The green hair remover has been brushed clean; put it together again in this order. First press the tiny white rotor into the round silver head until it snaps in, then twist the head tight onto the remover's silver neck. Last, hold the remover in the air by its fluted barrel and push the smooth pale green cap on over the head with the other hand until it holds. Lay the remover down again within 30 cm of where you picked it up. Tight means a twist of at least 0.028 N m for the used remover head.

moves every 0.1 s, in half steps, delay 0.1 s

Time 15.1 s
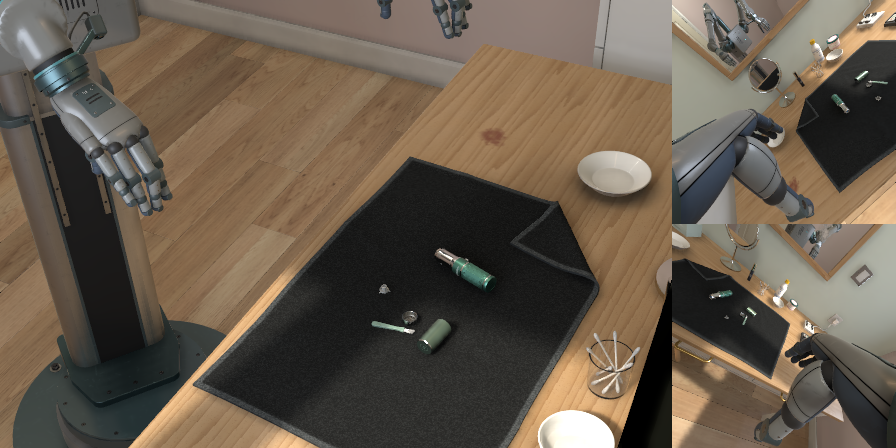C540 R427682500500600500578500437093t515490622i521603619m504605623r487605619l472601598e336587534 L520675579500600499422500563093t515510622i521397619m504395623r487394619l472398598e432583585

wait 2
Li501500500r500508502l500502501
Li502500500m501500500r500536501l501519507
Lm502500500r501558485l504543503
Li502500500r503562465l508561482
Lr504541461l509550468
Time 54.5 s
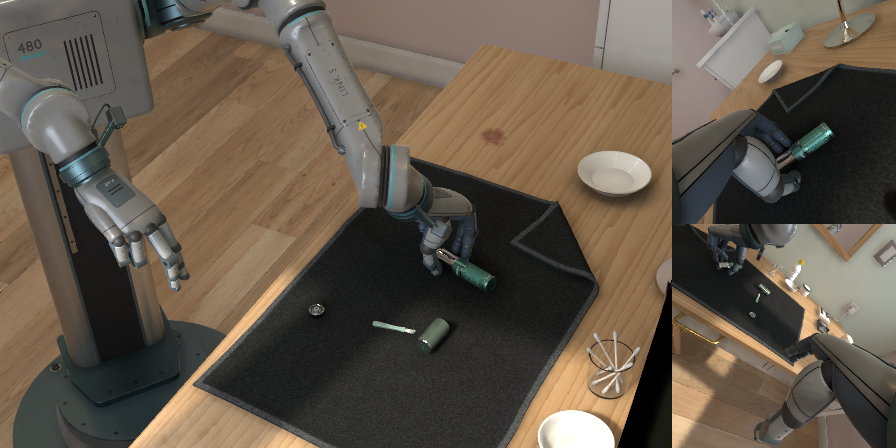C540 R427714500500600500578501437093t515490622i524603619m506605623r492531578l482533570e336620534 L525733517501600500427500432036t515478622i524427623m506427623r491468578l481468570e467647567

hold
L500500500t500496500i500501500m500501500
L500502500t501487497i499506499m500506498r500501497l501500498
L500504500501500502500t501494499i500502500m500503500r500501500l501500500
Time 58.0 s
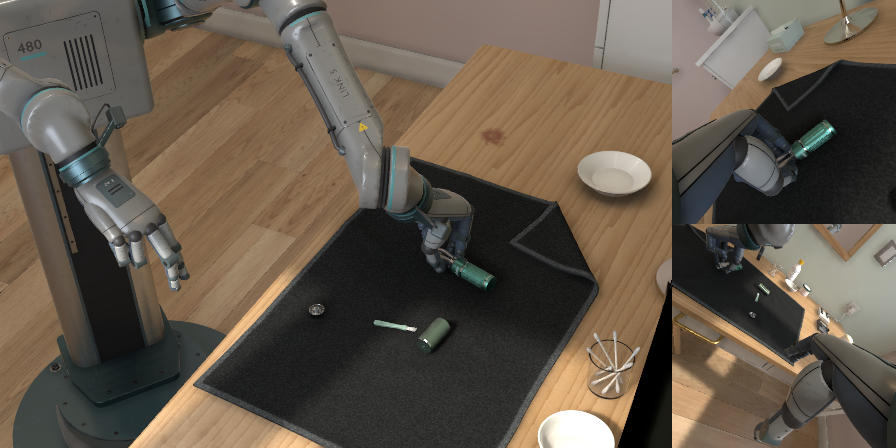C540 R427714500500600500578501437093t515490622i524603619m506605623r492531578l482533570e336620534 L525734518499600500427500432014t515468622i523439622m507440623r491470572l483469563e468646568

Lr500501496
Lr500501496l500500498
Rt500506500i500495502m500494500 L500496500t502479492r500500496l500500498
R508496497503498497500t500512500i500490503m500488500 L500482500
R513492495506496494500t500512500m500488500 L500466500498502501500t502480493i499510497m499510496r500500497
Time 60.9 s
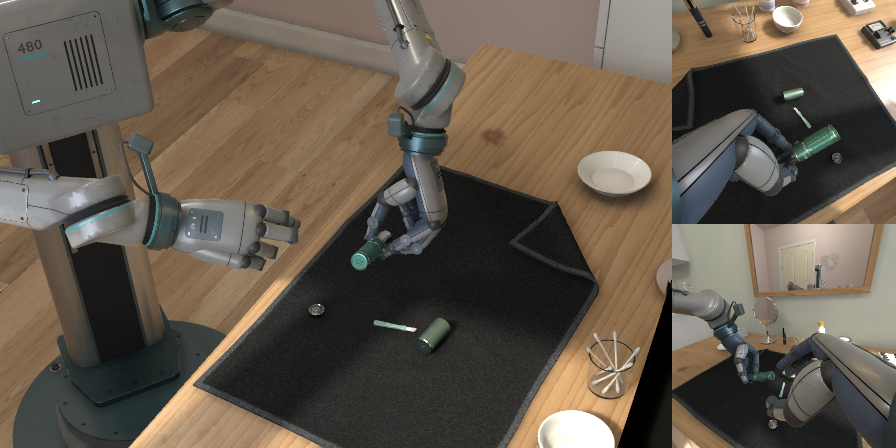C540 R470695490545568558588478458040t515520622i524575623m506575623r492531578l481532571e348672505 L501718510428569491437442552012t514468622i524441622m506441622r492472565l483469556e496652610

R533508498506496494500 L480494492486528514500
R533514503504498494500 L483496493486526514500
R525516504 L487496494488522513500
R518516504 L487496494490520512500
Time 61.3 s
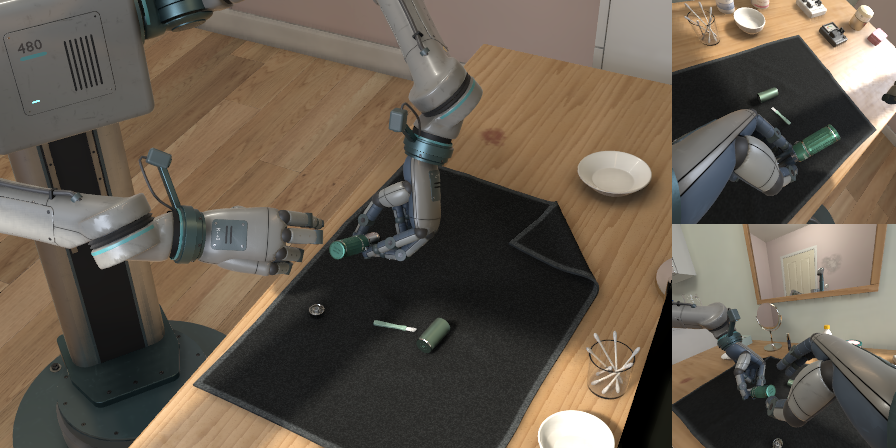C540 R478697490547562563588475460040t515520622i524575623m506575623r492531578l481532571e358678507 L496717509420560501458443571012t514468622i524441622m506441622r492472565l483469556e498659607

R514512503500500500500 L487496494493516509500
R512510504 L490498497494512506500
R507506502
hold
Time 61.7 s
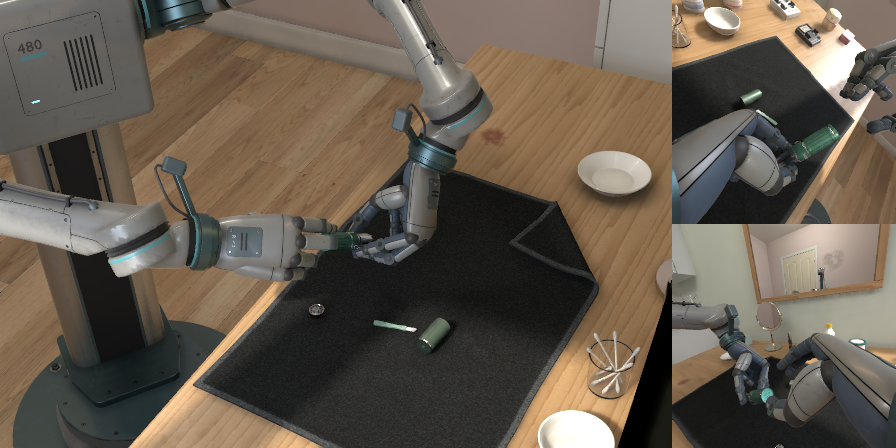C540 R481699491547562563588475460040t515520622i524575623m506575623r492531578l481532571e360679508 L494716508417556507470445578012t514468622i524441622m506441622r492472565l483469556e498661605

L500498500
hold
R500500500
hold
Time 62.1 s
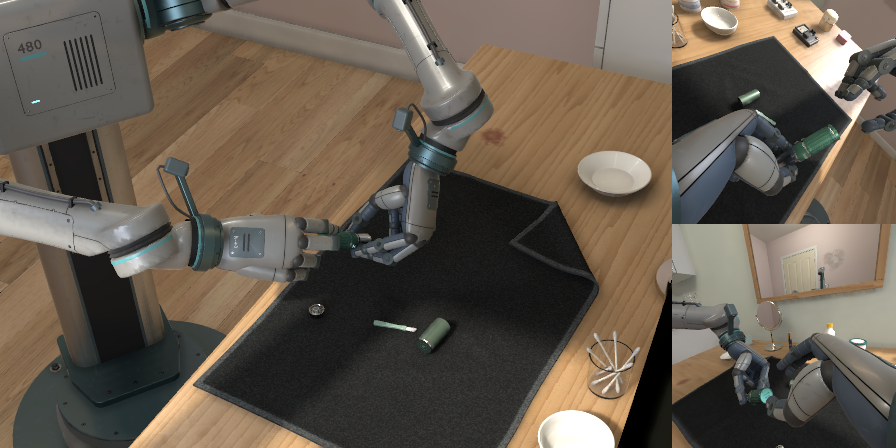C540 R481699491547562563588475460040t515520622i524575623m506575623r492531578l481532571e361679508 L494716508417555507470445578012t514468622i524441622m506441622r492472565l483469556e498661605

hold
R498506507501506496500
R497514514498510490500
R495520521498512488500
R498522524498514488500
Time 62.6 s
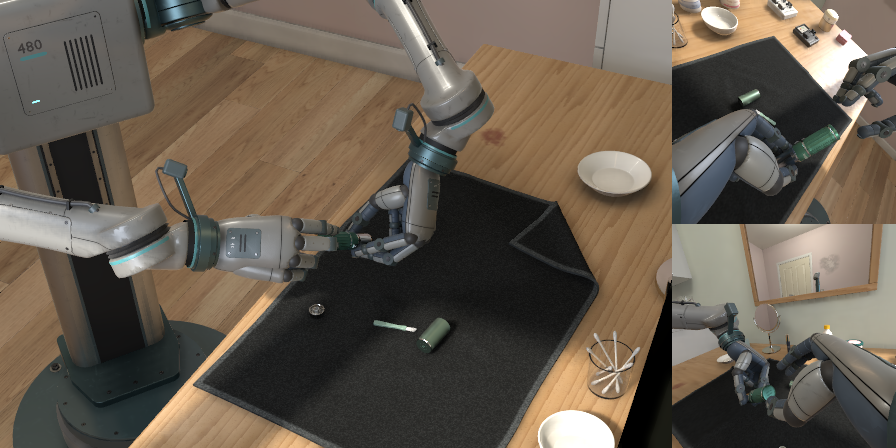C540 R481702494554559559584469455040t515520622i524575623m506575623r492531578l481532571e354681506 L494716508417555507470445578012t514468622i524441622m506441622r492472565l483469556e498661605

R510526526499510492500t500506499i500497500m500497499l501500499
R518528527501504496500t500503500m500497500l501500500
R521524522499502498500t500506499m500497500l501500499e510520505
R517516517t500499500i500499500m500501500l500500501
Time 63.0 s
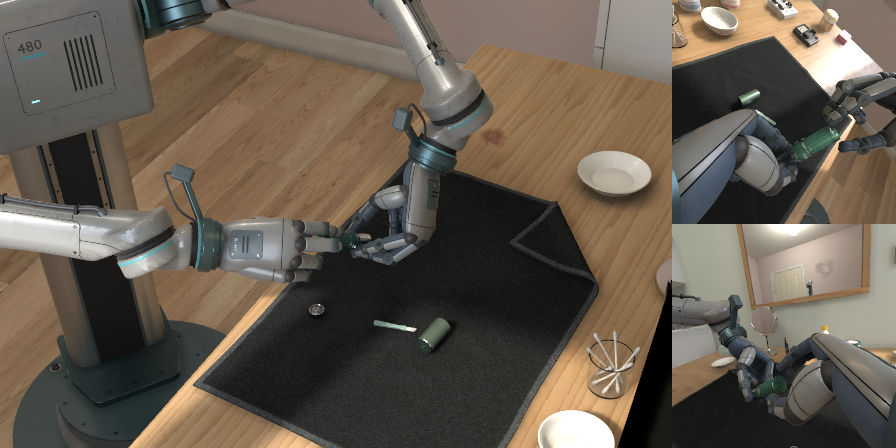C540 R484707498559557556580466451034t515523622i524572623m506572623r492531578l482532570e353684506 L494716508417555507470445578012t514468622i524441622m506441622r492472565l483469556e498661605

R510506509t500499500m501500500
hold
hold
hold
R501504502t500503500i500498500m499499500l501500500
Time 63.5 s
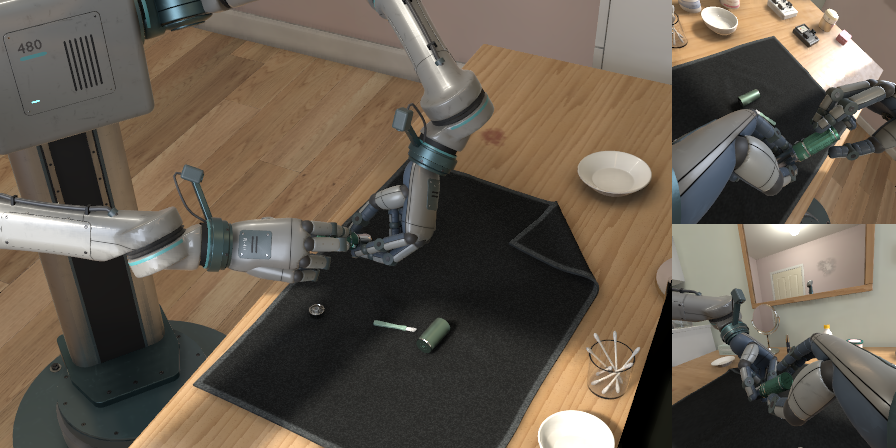C540 R485708500560557556580465451034t515523622i524572623m507572623r492531578l481532571e354686507 L494716508417555507470445578012t514468622i524441622m506441622r492472565l483469556e498661605

R504506505t500509498i500496499m499496499r500499497l501500498
R504506505t500504500i500498500m500498500r499500500l501500500
R503502503t501512497i499494499m500493498r500499497l501500498
Rt500501500i500501500m500499500r500500501l500501501
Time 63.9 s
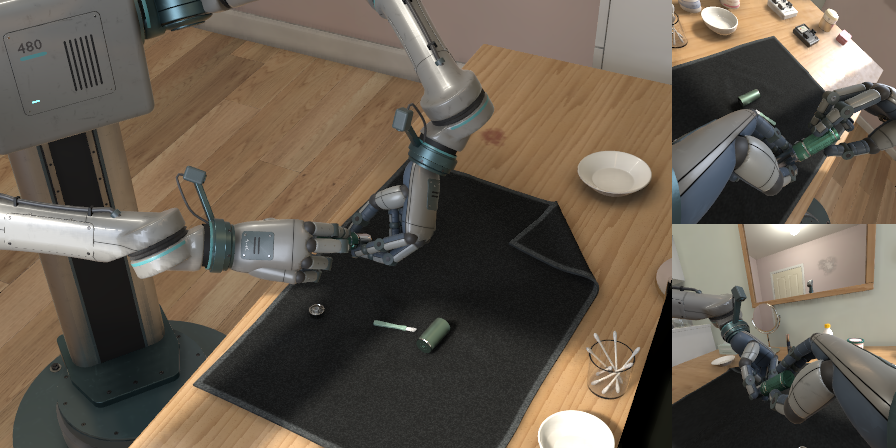C540 R486709501560557556580465451024t516530621i524569623m506569622r491531577l482532570e355686507 L494716508417555507470445578012t514468622i524441622m506441622r492472565l483469556e498661605

R501500502t499495501m500501501
Rt499494502i501499501
Ri500499501m500502501
Ri500497500
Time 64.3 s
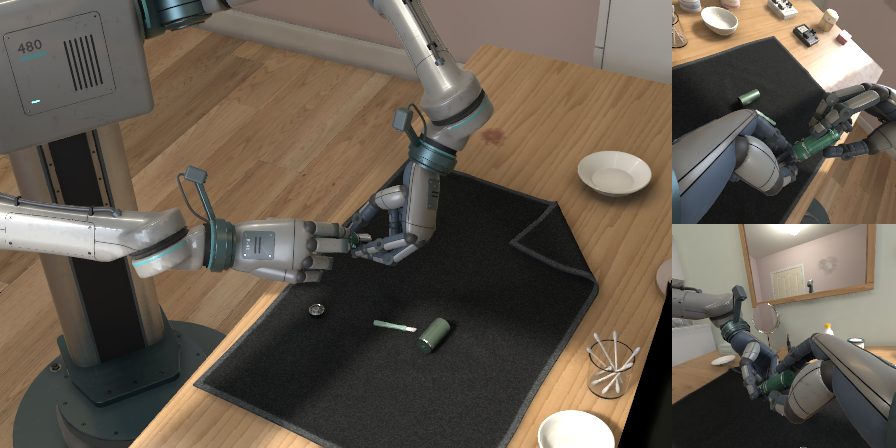C540 R486709501560558556580465451027t515526622i524568623m506569623r492531578l481532570e355686507 L494716508417555507470445578012t514468622i524441622m506441622r492472565l483469556e498661605

Ri500493499
Lt502482493i498509497
Ri500496500
Ri500497500
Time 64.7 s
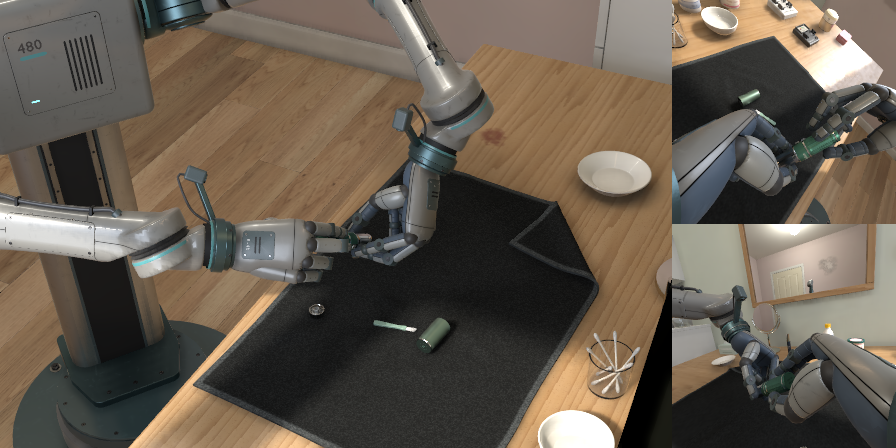C540 R486709501560557556580465451025t515526622i524562623m506570623r492531578l481533570e355686507 L494716508417555507470445578012t514468622i523440622m506441622r492472565l483469556e498661605

Rt501506499i499500500m500497499
Rt502518494i499494498m500491497r500499497l501499498
Rt503528489i498489497m499485495r500499496l502499496
Rt502523491i498487496r500499496
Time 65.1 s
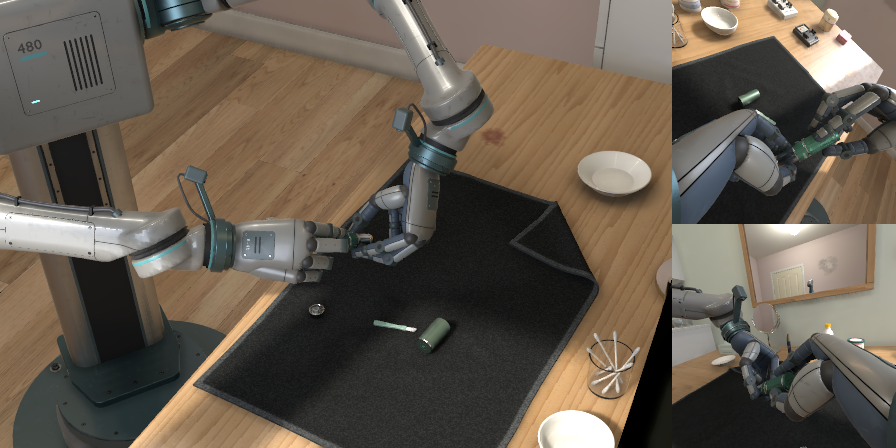C540 R486709501560558556580465451016t515533621i524562623m506565622r492530576l482532568e355686507 L494716508417555507470445578012t514467622i523440622m506441622r492472565l483469556e498661605

Rt502517494i498488497m500491497r500499496l502500496
Rt502515494i498489497r500499496l502500496
Rt502516494i498490497r500499496
Ri498491497r500499496l501499496
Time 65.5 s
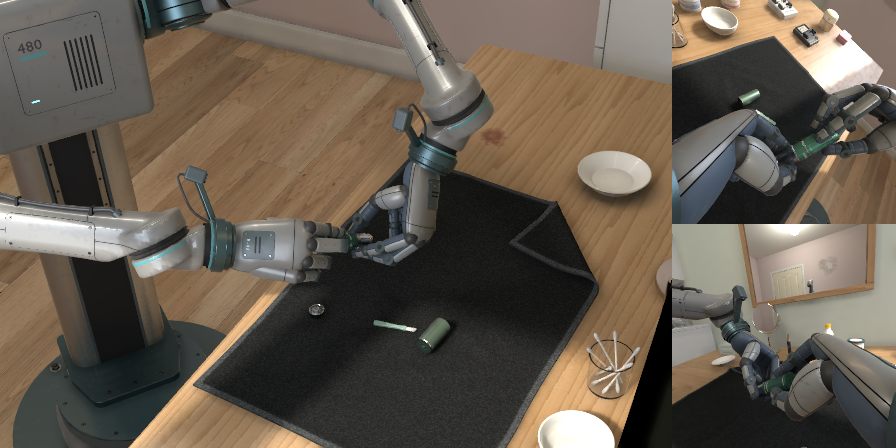C540 R486709501560557556580465451015t515532621i524560622m506565622r492529572l484531563e355686507 L494716508417555507470445578012t514467622i523440622m506441622r492472565l483469556e498661605

Rr500499496l500499496
hold
Rr500499496l500500497
hold
Rr500500496l500501498
hold
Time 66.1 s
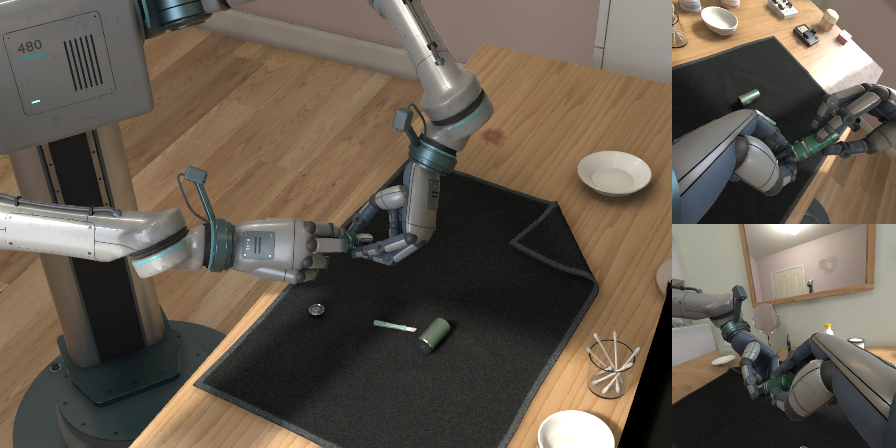C540 R486709501560558556580465451015t515532621i524560622m506565622r492528566l483531557e355686507 L494716508417555507470445578012t514467622i523440622m506441622r492472565l483469556e498661605

hold
hold
Rr500501498
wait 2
L500500500t501492498i499505499m500503499r500500499
Lt501500500i500499500m500501500r500500501
Lt500502500i500498500m500498500r499500500
Lt500504500i500496500m500496500r500500499
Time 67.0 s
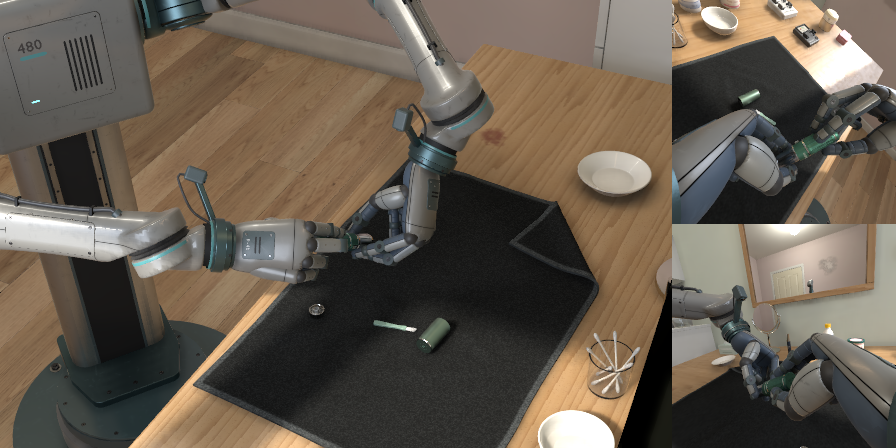C540 R486709501560558556580465451015t515532621i524560622m506565622r492529564l483531556e355686507 L494716508417555507470445578015t514469622i523438622m506440623r492472565l483469556e498661605

Lt500509499i500490500m500488499r500500503l500500502
Lt501508500i500489500m500489500l500500505
Li501494500r500498509l499499510
Ll500500507
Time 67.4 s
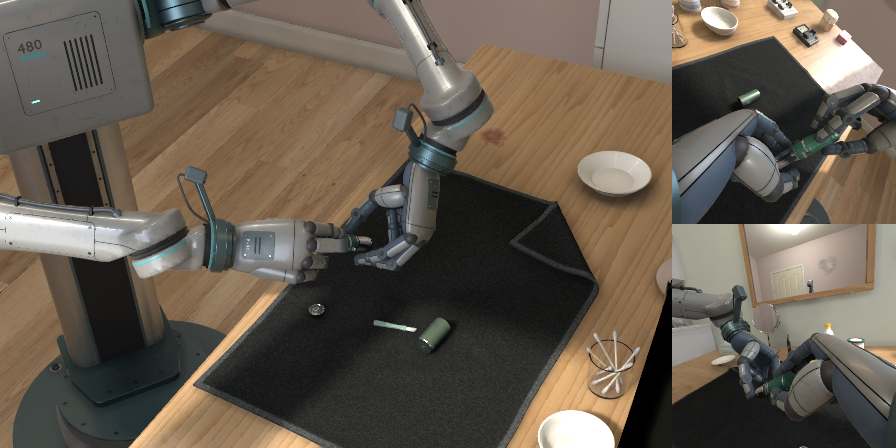C540 R486709501560558556580465451015t515532621i524560622m506565622r492529564l483531556e355686507 L494716508417555507470445578034t515477622i523428622m506428623r492472570l483469561e498661605

Lr500499505
Lr500499503l500500505
Lt500499500r499499504l500498506
Li500499500r499499502l500499503
Lr500499502l500499502
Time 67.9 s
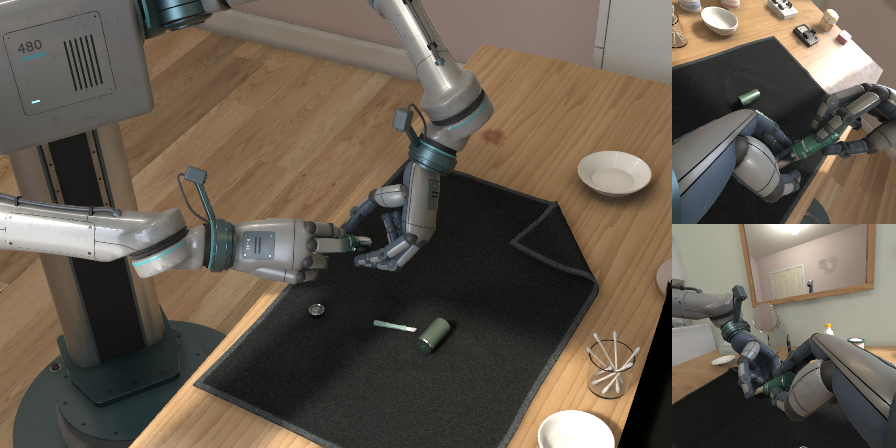C540 R486709501560558556580465451015t515532621i524560622m506565622r492529564l483531556e355686507 L494716508417555507470445578034t515477622i524429623m506428623r491469577l482469569e498661605

Ll500499502
L508494499l500499502
L525484497
L536476500504498505500
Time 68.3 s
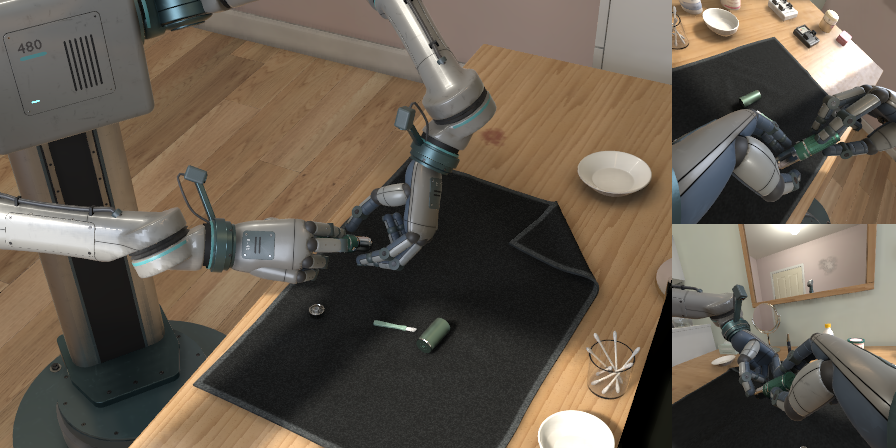C540 R486709501560558556580465451015t515532621i524560622m506565622r492529564l483531556e355686507 L496715508417555507470445578034t515477622i524428623m506428623r492469579l482468570e498661605

L535476502509492512500
L526482508512486517500
L517490511516484522500
R498498501498498501500 L509494512517482524500
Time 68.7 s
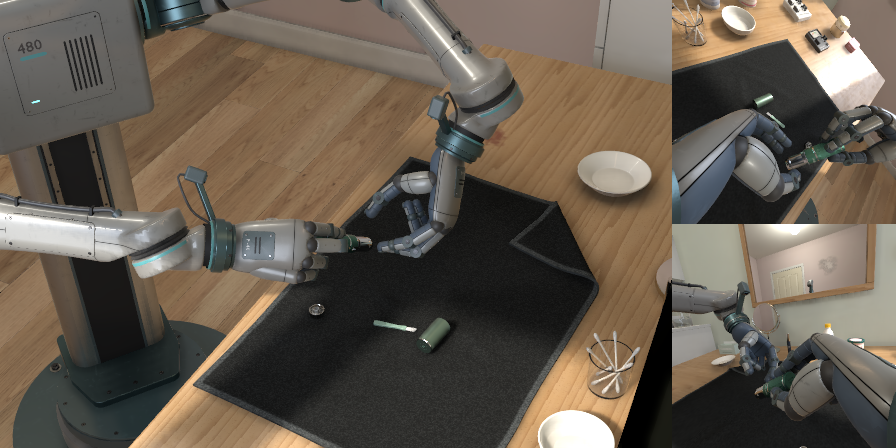C540 R486709501560558556580465451015t515532621i524560622m506565622r492529564l483531556e355686507 L502710509410544504471434570034t515477622i524428623m506428623r492469579l482468571e497662601

R497498499493496505500 L506496511519482523500
R497496499486494509500 L507496512519482523500
R497494499481492513500 L507496512517482524500
R495492498478490516500 L507496514517482524500
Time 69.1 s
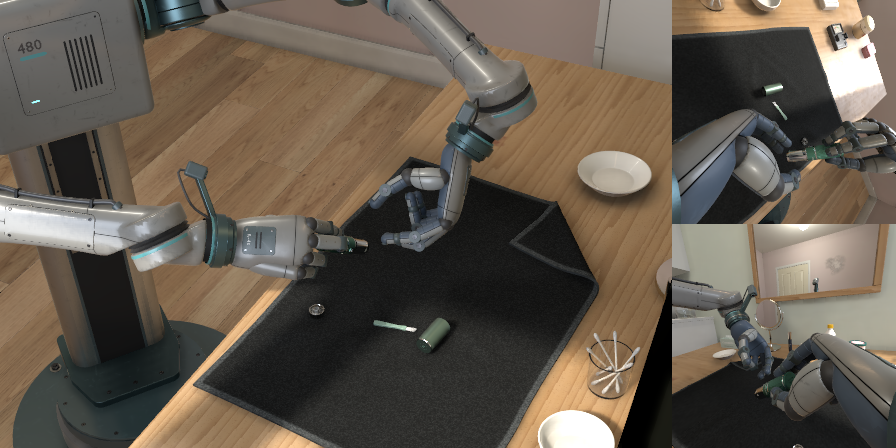C540 R485709501553566553584466457015t515532621i524560622m506565622r492529564l483531556e356681507 L504708511404527496475421556034t515477622i524428623m506428623r492469579l482468571e498663600

R495490498476488517500 L505496515517482524500
R495490498475488518500 L505496513519482523500
R495492498475488518500 L507496512519482523500e504512511
R494492500475488518500t502519493i498490498m499489496 L507496512517482524500
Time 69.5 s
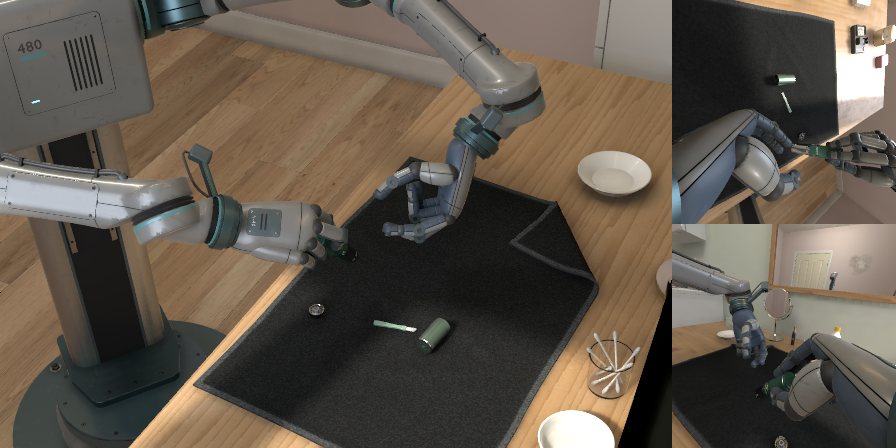C540 R484708500541580545591470470015t515532621i524560622m506565622r492529564l483531556e359674508 L505707513402513487482411543034t515477622i524428623m506428623r492469579l482468571e498664601

R496492499476490517500t503520492i498489497m499489495 L505496513517482524500
R496492499476490517500t503523490i498488496m499487494 L505496515517482524500
R494494500475488518500t503524489i497487495m500487494 L505494513516482522500
R496492499475488518500t503526489i497485495m500485494 L505494513517482524500
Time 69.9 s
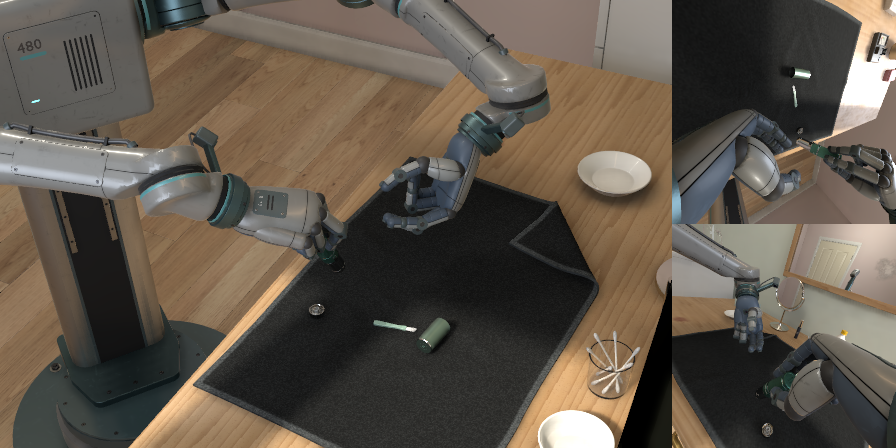C540 R482707499525592530596479484014t516533621i524559622m505564621r492529564l483531556e364665511 L506705516404497473495404527034t515477622i524428623m506428623r492469579l482468571e499666606

R496492499475488518500 L503494514519482523500
R496494501475488518500 L505496513518482521500
R494494500475488518500e523484515 L503494514516482522500
R494494502476488517500 L503496514514484521500
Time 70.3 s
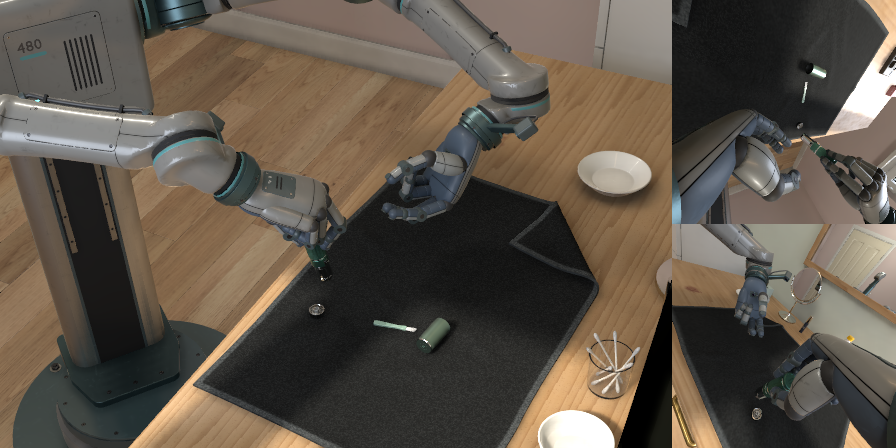C540 R480706499510599513599490496013t516533621i523558622m505564622r492529564l483531556e368660515 L507703519410486459509401514034t515477622i524428623m506428623r492469579l482468571e500666610

R496494501476490517500 L502496510513486519500
R496500499480492516500 L503496508511490513500
R496510499483492512500 L502498506508492510500
R497520499488494509500 L501498504505496507500
